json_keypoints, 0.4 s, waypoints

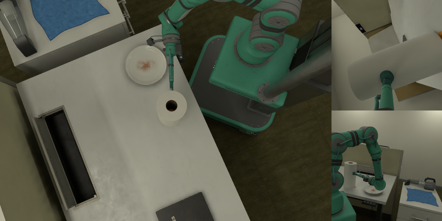R 305 332 152, -38 93 1, -19 -7 -98, 0. Camera 239 536 1329, 5 -12 -99, -93 -37 -1
{"arm": {"points": [350.3, 221.0, 151.2, 306.8, 332.7, 161.6, 303.0, 331.3, 142.0]}}

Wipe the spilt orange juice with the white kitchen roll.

{"arm": {"points": [368.3, 183.8, 142.3, 324.2, 295.4, 152.1, 320.5, 293.9, 132.5]}}
